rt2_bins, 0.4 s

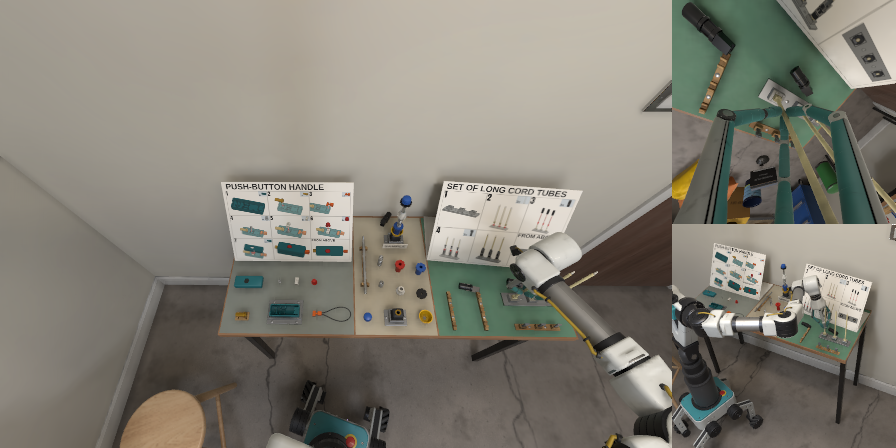R 647 -434 87, 10 -23 -97, 35 -90 26, 4, tips 0 -10 199, 7 5 198, -6 4 199. Base. Camera 146 12 1011, 51 17 -84, 32 -95 -1

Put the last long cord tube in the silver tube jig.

0 128 128 123 128 128 128 255 128 127 128 129 129 129 127 130 128 128 128 128
